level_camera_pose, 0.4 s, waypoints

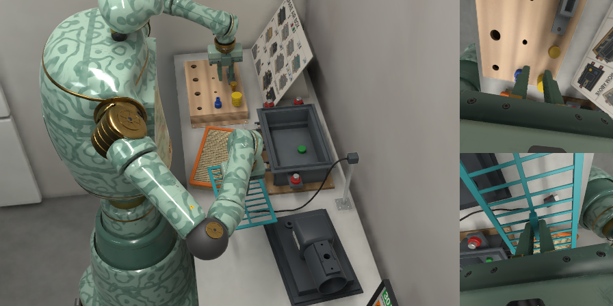R 21 1247 1070, -4 99 15, -97 0 -23, 11. L -24 1265 1596, 0 100 0, 99 0 12, 24. Base. Camera 1397, -1 72 70, 100 1 0
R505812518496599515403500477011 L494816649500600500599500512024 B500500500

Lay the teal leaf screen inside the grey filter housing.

R520810552497599515402500481000
